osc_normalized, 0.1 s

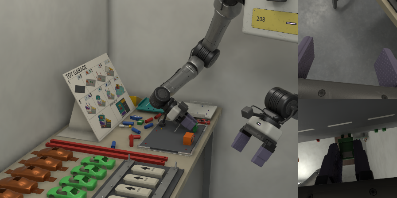R 172 -298 44, -42 70 -57, -86 -51 0, 21. L 466 198 181, 54 -19 -82, -34 -94 0, 94. Base. Camera 1451 893 724, -62 -72 -31, -76 65 2

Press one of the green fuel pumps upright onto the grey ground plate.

[-0.002, 0.000, -0.013, 0.000, 0.000, 0.000, 1.00, 0.000, 0.000, 0.000, 0.000, 0.000, 0.000, -1.00, 0.000, 0.000, 0.000]
